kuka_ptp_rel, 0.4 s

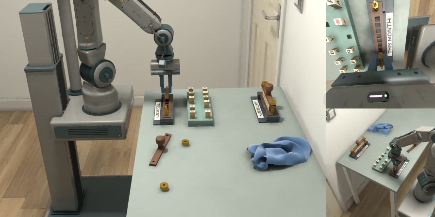R joints -44 -8 -53 140 -9 46 -93, 336 -60 857, 0 0 -100, -100 0 0, 17. Torso joints 368. Camera 405 -1619 1594, -5 88 -47, 100 3 -4

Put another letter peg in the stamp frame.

PTP_REL {A1 -0.35, A2 1.80, A3 -1.00, A4 0.59, A5 1.70, A6 -1.87, A7 -1.80}
GRIP(0.0)
